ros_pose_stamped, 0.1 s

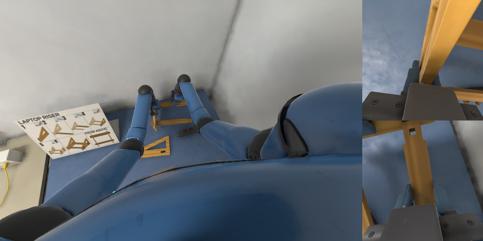R 625 -138 88, 7 31 -95, 97 -23 0, 41. L 582 10 90, -1 -4 -100, -23 -97 5, 16. Base. Camera 92 -20 851, 44 -14 -89, -31 -95 0
right_pose: {position: {x: 0.6251, y: -0.1381, z: 0.0879}, orientation: {x: -0.774, y: -0.612, z: -0.126, w: 0.102}}
right_gripper: {position: 0.0411}
left_pose: {position: {x: 0.5822, y: 0.0104, z: 0.0901}, orientation: {x: 0.993, y: -0.115, z: -0.003, w: 0.023}}
left_gripper: {position: 0.0159}
base: {forward: 0.0000, left: 0.0000, turn_left: 0.000}

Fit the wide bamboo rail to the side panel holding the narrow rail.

right_pose: {position: {x: 0.6259, y: -0.1331, z: 0.0885}, orientation: {x: -0.774, y: -0.612, z: -0.126, w: 0.101}}
right_gripper: {position: 0.0314}
left_pose: {position: {x: 0.5820, y: 0.0104, z: 0.0909}, orientation: {x: 0.993, y: -0.115, z: -0.003, w: 0.024}}
left_gripper: {position: 0.0002}
base: {forward: -0.0001, left: 0.0002, turn_left: 0.000}
